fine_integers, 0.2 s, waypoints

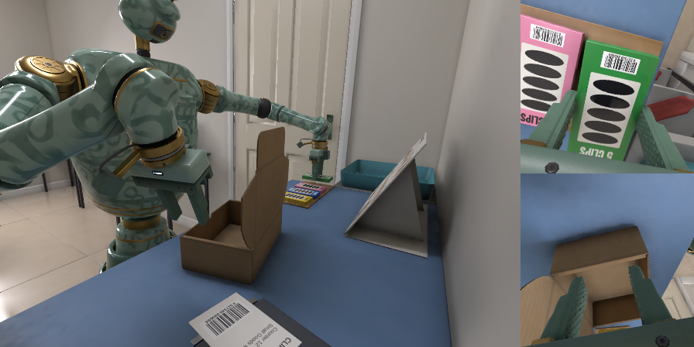R 512 -202 154, -11 40 -91, -96 -27 0, 44. L 431 574 53, 0 1 -100, -6 100 1, 60. Base. Camera 841 -467 328, -55 80 -24, 82 57 2
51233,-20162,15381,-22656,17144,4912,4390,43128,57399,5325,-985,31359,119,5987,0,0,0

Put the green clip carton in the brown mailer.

51255,-20114,15334,-22625,17160,4886,4390,45546,49167,10282,-987,31391,83,4962,-10,-4,1
